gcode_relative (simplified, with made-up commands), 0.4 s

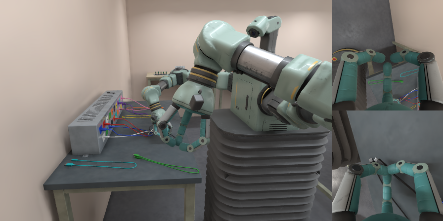R 416 -151 38, -35 34 -87, 62 -61 -49, 0, tips 0 -5 131, 7 3 132, -7 3 132. L 420 410 269, 36 13 -93, 87 32 38, 12, tips 0 14 132, 12 -7 132, -12 -7 133. Base. Camera 459 829 487, -4 -95 -30, -100 4 -2

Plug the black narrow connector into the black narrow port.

T1 G91 G1 X3.9 Y3.4 Z21.5 A0.5 B0.0 C-6.8 S16.4
T2 G91 G1 X0.0 Y0.0 Z0.0 A0.0 B0.0 C0.0 S12.7
